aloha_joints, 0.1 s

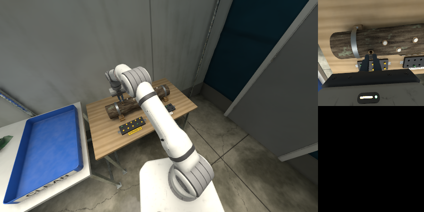R joints -30 52 65 0 62 9, 654 341 185, 0 0 -100, 36 -93 0, 11. Torso joints 503. Camera 1 137 793, 66 -11 -75, -16 -99 0
[-0.523, 0.916, 1.141, -0.005, 1.081, 0.155, 0.10, 0.503]

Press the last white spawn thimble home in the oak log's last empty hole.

[-0.523, 0.932, 1.152, -0.005, 1.054, 0.155, 0.08, 0.503]
